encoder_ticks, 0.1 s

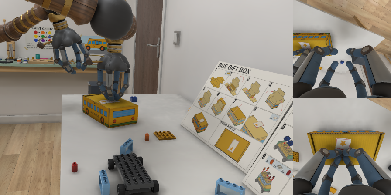R joints 20 71 -88 85 72 -90 19, 706 15 98, -1 1 -100, 69 72 0, 13, tips 0 -16 179, 16 0 179, -1 16 180, -17 1 179. L joints 58 56 -82 128 47 -106 12, 627 218 188, 34 1 -94, -68 69 -24, 46, tips 0 33 179, 33 0 179, 0 -33 178, -33 0 179. Torso joints 321. Base. Camera 151 -997 371, 57 79 -23, 82 -57 6
2275,2860,1041,3018,2865,1030,2264,13,0,-16,179,16,0,179,-1,16,180,-17,1,179,2702,2682,1114,3504,2577,846,2185,46,0,33,179,33,0,179,0,-33,178,-33,0,179,321,0,0,2048

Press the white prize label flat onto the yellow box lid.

2288,2858,1043,3058,2865,1016,2288,13,0,-15,179,16,0,179,-1,17,180,-17,0,179,2703,2682,1114,3506,2577,845,2186,46,0,33,179,33,0,179,0,-33,178,-33,0,179,322,0,0,2048
